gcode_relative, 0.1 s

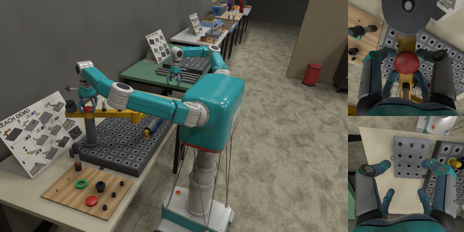R 395 -315 179, 0 1 -100, 54 84 1, 80, tips 0 -47 123, 47 0 123, 0 47 123, -47 0 123. L 573 356 221, 1 2 -100, 98 -20 1, 55, tips 0 35 123, 34 0 123, 0 -33 123, -34 0 123. Base. Camera -277 1207 868, 34 -79 -50, -90 -43 7

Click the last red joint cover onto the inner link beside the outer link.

T1 G91 G1 X0.0 Y0.0 Z0.0 A0.0 B0.0 C0.0 S80.3
T2 G91 G1 X0.0 Y0.0 Z0.0 A0.0 B0.0 C0.0 S60.5
